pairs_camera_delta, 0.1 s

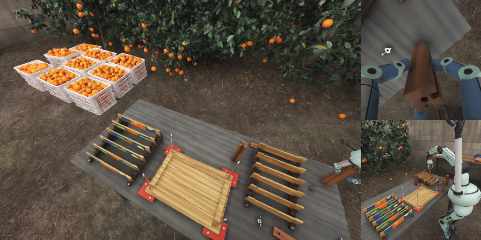R 715 231 616, 0 68 73, 97 16 -16, 35, tips 0 -25 147, 22 13 147, -22 13 147. Base. Head 27 47. Camera 727, 0 -68 -73

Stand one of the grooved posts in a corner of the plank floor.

position x=-4 y=-27 z=-29 rotation rx=+0.0 ry=-7.9 rz=-8.4 grip=-15 thumb thumb_x=+0 thumb_y=+4 thumb_z=-1 index index_x=-4 index_y=-2 index_z=-2 middle middle_x=+4 middle_y=-3 middle_z=-2 | base forward=+0 left=+0 turn_left=+0.0
